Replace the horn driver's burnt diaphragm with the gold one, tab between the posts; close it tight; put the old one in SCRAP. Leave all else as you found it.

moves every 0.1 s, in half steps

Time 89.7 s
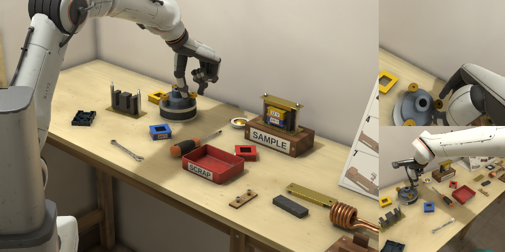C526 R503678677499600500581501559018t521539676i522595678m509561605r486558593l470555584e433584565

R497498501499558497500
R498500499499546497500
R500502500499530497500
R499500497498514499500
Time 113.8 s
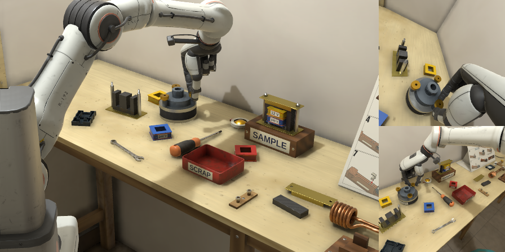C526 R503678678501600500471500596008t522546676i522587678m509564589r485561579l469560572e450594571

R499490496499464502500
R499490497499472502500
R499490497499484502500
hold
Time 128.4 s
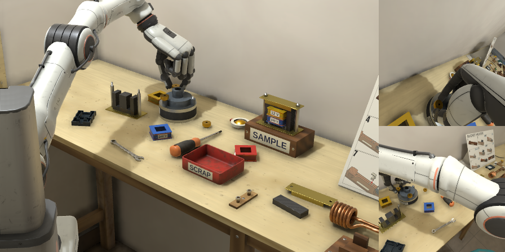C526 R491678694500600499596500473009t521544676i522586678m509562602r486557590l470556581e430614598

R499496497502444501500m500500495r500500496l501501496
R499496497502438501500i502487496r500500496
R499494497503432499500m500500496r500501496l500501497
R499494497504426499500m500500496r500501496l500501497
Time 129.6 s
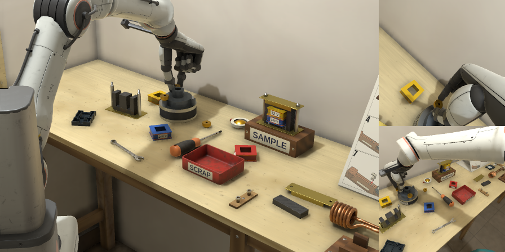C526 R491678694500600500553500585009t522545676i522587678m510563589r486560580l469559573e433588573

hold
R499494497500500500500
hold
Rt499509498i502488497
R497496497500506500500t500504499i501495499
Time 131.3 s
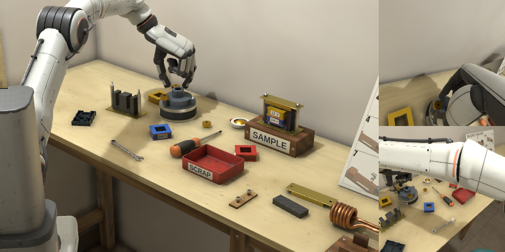C526 R491677694500600502599500487018t522539676i522595678m509562599r487557588l469556580e429605592

R499504497496546501500m500500503r499500503l501500502
R497508497497536501500m500500503r500500503l501500502
R497506497497522501500m500500503r500500503l500500503
Rm500500503r500500503
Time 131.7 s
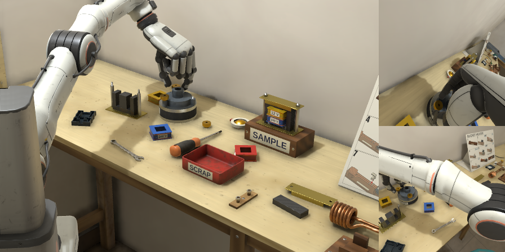C526 R490677694500600501592500461017t522539676i522594678m509561602r486557592l470556583e431622602

R499502496m500500503
hold
Rm500501502
hold
hold
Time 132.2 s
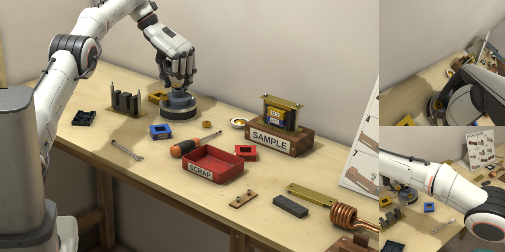C526 R490678694500600500592500460018t522539676i522594678m509562606r486557594l469556584e431623603

R499500497
hold
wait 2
Rt500502500i500496500
Rt500503500i500495500
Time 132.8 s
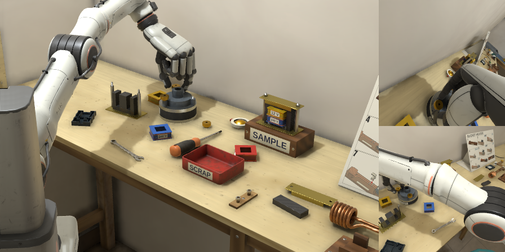C526 R490678694500600500592500460016t522540676i522593678m509562606r486557594l469556584e431623603

R499498496500498500500i500495500
Rt499503500i500495500
R499498497502498501500t499503500i500495500
R500498500500494500500i501495500
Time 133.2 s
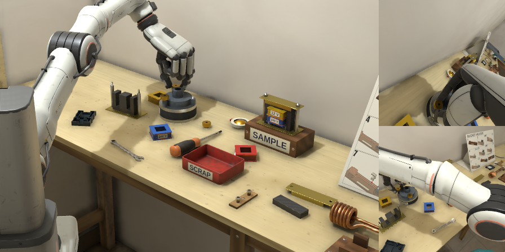C526 R490678694500600500593500462011t521543676i522587678m509562606r486557594l469556584e431621602

R501498498500484500500t500499500i500498499
R501498498501470498500t501504499i501495498m500500498r500500498l501500499
R499496497503454499500t501508498i501493497m500499495r500500496l501501496
R496496499502444501500t500510498i501493498r500500496
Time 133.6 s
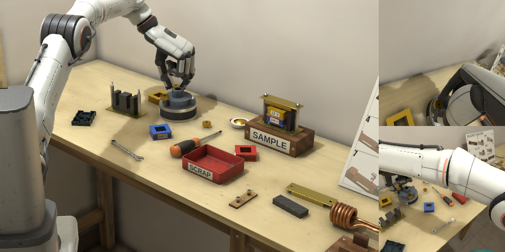C526 R491678694500600499599500489009t522543676i522586678m509562603r486557591l470556582e429609595

R497496497503440499500i501492498m500500495r500500496l501501496
R499496497503430499500t500509498i502490498m500500495r500500496l501501497
R499496497504424499500t500510497i502488497r500500496l500501497
R499496497504424501500t500511497i502487496m500500496r500501496l500501497
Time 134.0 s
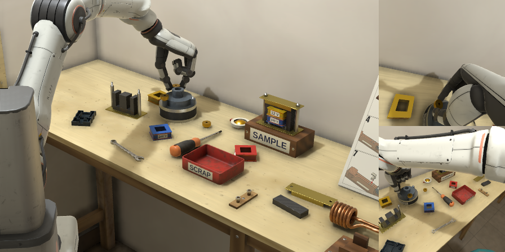C526 R490678694500600499591500541008t522545676i522587678m509562597r486557586l470558578e429594582

R497496497502426501500m500500496r500501496l500501497
R497496497502434501500
R497496497504442501500m500500496r499501496l500501497
R499494497504454501500t500509498m500500496l500501497
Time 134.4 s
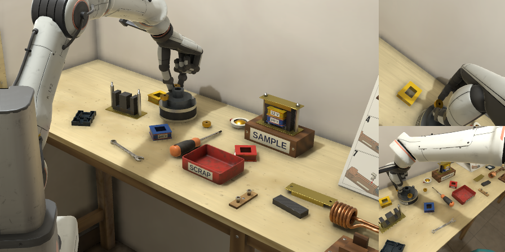C526 R490678694500600499562501578008t521546676i522587678m510562593r486558582l469559574e432589574

R499494496504466501500
R499494497504480501500m500501497r500502499
hold
hold
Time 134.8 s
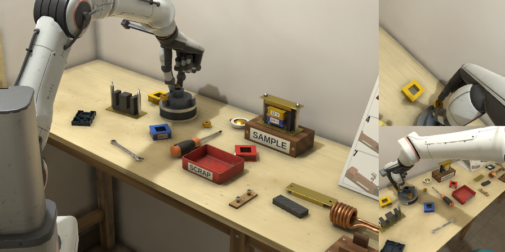C526 R490678694500600500552500585008t521546676i522587678m510563589r486560580l469559573e433588573

R497496497500508500500t501508498i502488497m500501500r500501499
R497496497500518500500t501503499i501495499
R497496497500534500500t500499500i500501500m500500501r500499500
R497494497499548502500m500499500
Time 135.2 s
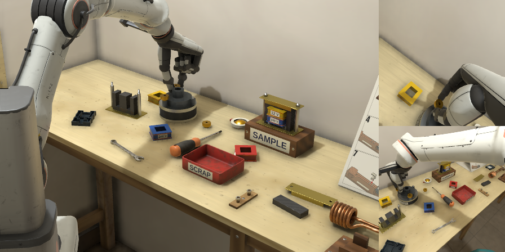C526 R490678694499600500567500574010t521545676i522589679m510564590r486559580l469559572e432588573

R499494497500556500500t500498500i499501499
R501496498498560499500t500497500i499501499
R500496500498562499500t500495500i499504499m500500501r500500501l500500501
R500496500499564497500i500504500m500497505r500497504l500499502
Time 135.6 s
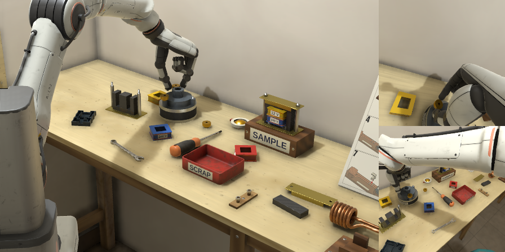C526 R490678694499600501593501537015t521541676i521592678m510563590r486559581l469559573e429591579

R501498498499566497500i500503500m499499509r500498508l501497507
R499500497496564499500m499499507l500498504
R499500497496562501500t501499500m499500504r500499505l501498507
R500498500497558501500i500499500m500500503r500500503l501499506
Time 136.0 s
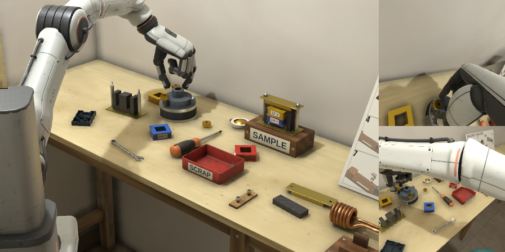C526 R490678694499600501600501490017t521540676i522595678m509561597r486556589l469556580e428602590

R501498498498554499500m500500503r500500503
R499502497498544499500t500499501m500500503r500500503
R499504497497532501500m500500503r500500503l500500501
R499502497497518501500m500500503
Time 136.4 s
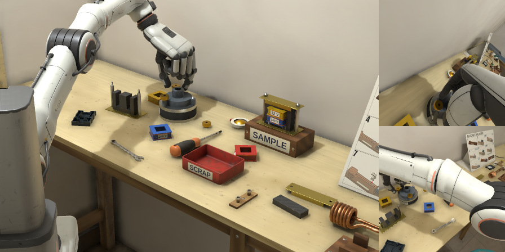C526 R491678694500600501592501462018t521538677i522595678m509560601r486556593l470556584e430619601

Rm500500503r499501502
Rm500501503
hold
Rt500503500i500498500m500502502
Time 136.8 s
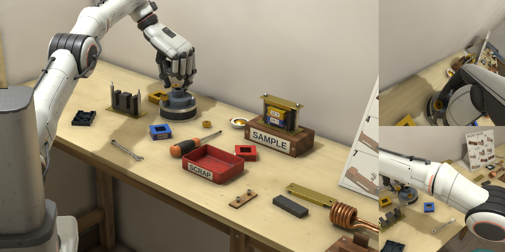C526 R490678694500600500592500461018t521539677i522595678m509561604r486557594l470556584e431622603

Rt500506500i500496500
Ri500496500
Rt500505500i500495500
R499498496500498500500t500500499i500495500
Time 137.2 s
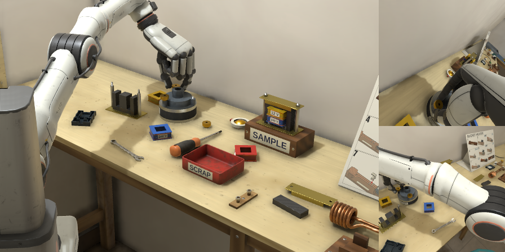C526 R490678694500600500592500461011t521544677i522590678m509562605r486557594l470556584e431623603

Ri500495500
R501498498501496498500i501495500
R500498500501484498500t500503499i500498499
R499496497500470500500t501508499i501496499m500500498r500501497l501500498
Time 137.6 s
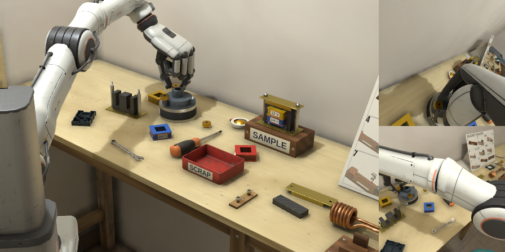C526 R491678694500600499595500470011t521543676i522587678m509562605r486557594l470556584e430618600

R499496497502456501500t501512498i501492497m500499495r500500496l501501496
R499496497502444501500t501513497i502489497r500500496
R499496497503436499500t500512497m500500495r500500496l501501496
R499496497503430499500t500512497i502488497m500500495r500500496l501501497
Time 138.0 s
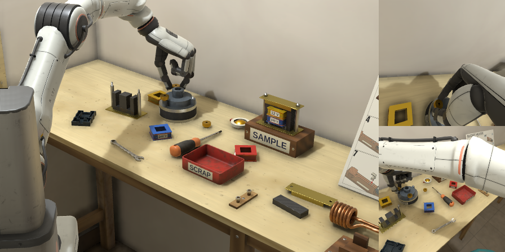C526 R490678694500600499599500513008t522545676i523587678m509562599r486557589l470557579e428601589

R499496497504424499500r500501496l500501497
R499496497504424499500i501488496m500500496r500501496l500501497
R497496497502426501500m500500496r500501496l500501497
R497496497502434501500
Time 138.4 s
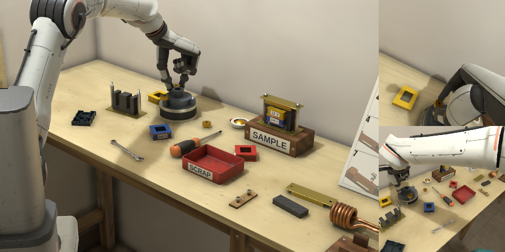C526 R490678694500600498577501564007t523547676i522588678m510562594r486558584l469558575e430590577

R499496497504442501500t499509497m500500496r500501496l500501497
R501494498504454501500
R501494498504466501500i502486496m500501497r500501497l500501498
R499494497504480501500m499502498r499502498
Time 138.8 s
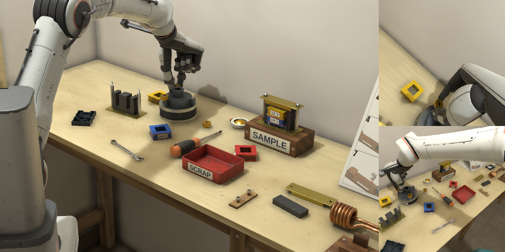C526 R490678694500600499553500585008t522546676i522587678m510563590r486559580l469560573e433588573

hold
hold
R499496497500508500500t500508498i502488497r500501499
R499496497500518500500t500503499i501495499
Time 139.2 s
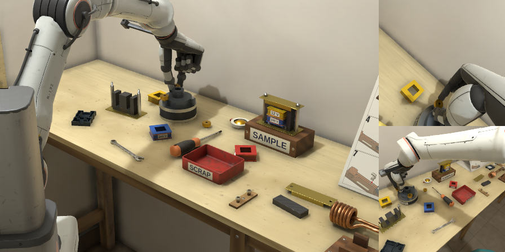C526 R490678694500600500556500583008t521546676i522588678m509564589r486560579l469560573e433588573

R497496497499534502500t500499500i500501500r500499500
R497494497499548502500r500499500
R499494497500554500500t500498500i499501499
R501496498499560497500t500497500i499501499
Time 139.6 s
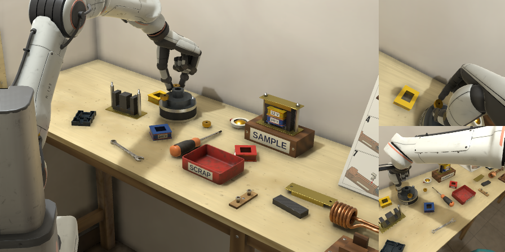C526 R490678694499600501581501558012t521544676i521591678m509564589r486559580l469560573e430589575

R500498500498564499500t500496500i499503500
R498498499498566499500i500503500
R501498498498564499500t500497500m500497505r500497504l501497504
R500498500496564499500i500501500m500499505r500498509l500498504
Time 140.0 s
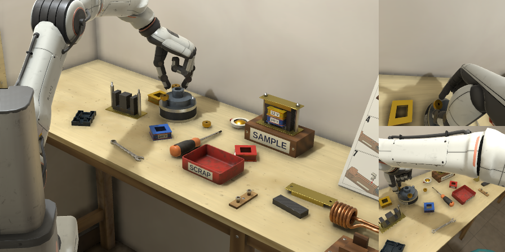C526 R491677694499600501599501513016t521540676i521594678m509562592r486557582l469558575e428596584

R501500498496562499500t500498501m500499511r500499507l501497508
R499500497498558499500m500500507r500500504l501499504
R501500498498554499500r500500503l500500502
R499502497497544501500m500500503r500500503l500500502
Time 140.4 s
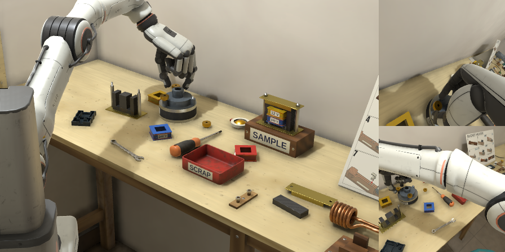C526 R491677694500600501596500471018t521539677i521595678m509561599r486557589l469557580e429611596

R497506497497532501500m500500503r500500503
R499502497497518501500m500500503r500500503l501500502
Rm500500503r500500503l501500502
Rm500500503l501500502
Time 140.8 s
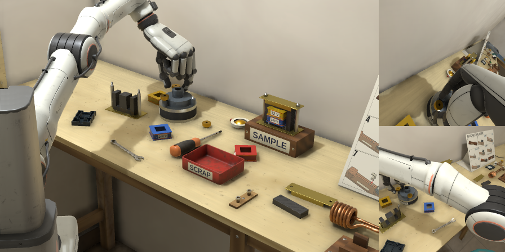C526 R491678694500600500592500461018t521539677i521595678m509561603r486557593l470556583e431622603

Rm500501503
Rt500504500i500497500r500500501l500499502
Rt500506500i500494500
Rt500506500
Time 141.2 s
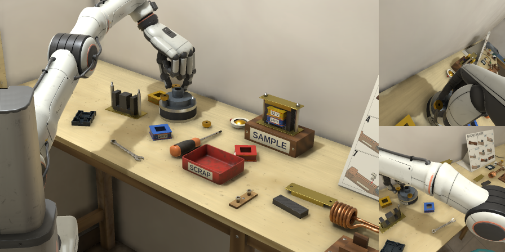C526 R491678694500600500592500461013t521542677i522591678m509562605r486557594l470555585e431623603

Rt500502500i500494500
R499498497t501500500i501494500
R499498497501498498500i501494500
R499498497501496498500t501506499i501496499l501500499
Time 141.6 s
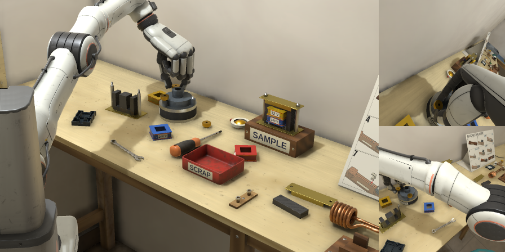C526 R491678694500600500592500462011t521542677i522586679m509562605r486557594l470555585e431622602

R499498497500484500500t501511497i501493497m500500497r500501497l501501497
R499498497500470500500t501516496i502489496m500499495r500500496l501501496
R499496497500454500500i502488496r500500496
R499496497502444501500t500514496m500500495r500500496l501501496
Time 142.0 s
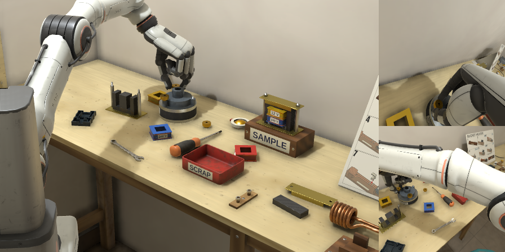C526 R490678694500600499599500488008t522545677i522586678m509561601r486557590l470556581e429609596

R499496497503438499500m500500495r500500496
R499496497504430499500r500500496l501501497
R499496497504424499500i502487496m500500496r500501496l500501497
R499496497504424499500t500512497m500500496r500501496l500500497
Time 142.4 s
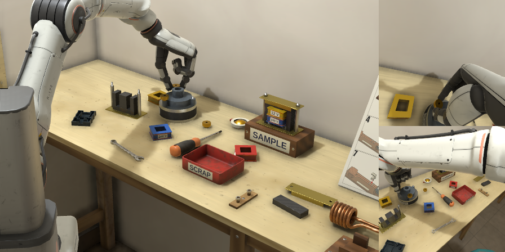C526 R490678694500600499591500541008t522546676i522587678m509562595r486558585l470558576e429594582

R498496499502426501500m500500496r499501496l500500497
R499496497502434501500m500500496r499501496l500501497
R499496497504442501500
R499494497504454501500m500501497r500502498l500501498
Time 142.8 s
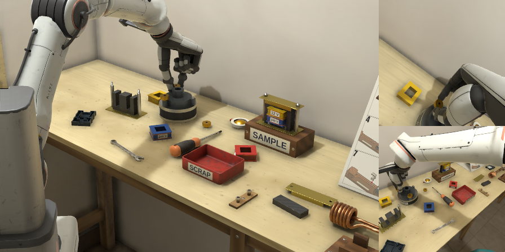C526 R490678694500600499563501578008t521546676i522588678m510562591r486559581l469559573e431588574

R499494497504466501500
R499494497502480501500t501511497m500502498r500502499l500501499
hold
hold
